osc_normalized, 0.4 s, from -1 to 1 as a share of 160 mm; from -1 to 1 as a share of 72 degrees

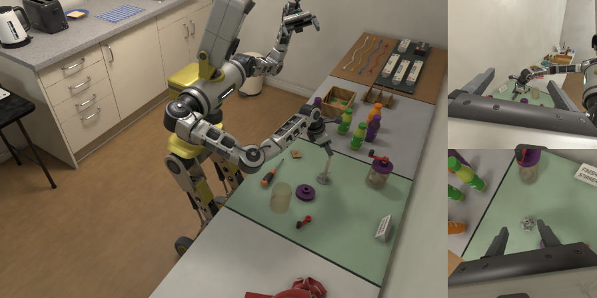R 500 151 189, 38 33 -86, 65 -76 0, 60. L 244 348 539, 60 -80 -7, -78 -56 -28, 110. Base. Camera 701 -888 1079, -41 61 -68, 83 56 0

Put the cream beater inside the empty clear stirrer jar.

[0.011, 0.021, -0.025, -0.011, 0.006, -0.006, -0.10, 0.000, 0.000, 0.000, 0.000, 0.000, 0.000, -1.00, 0.000, 0.000, 0.000]
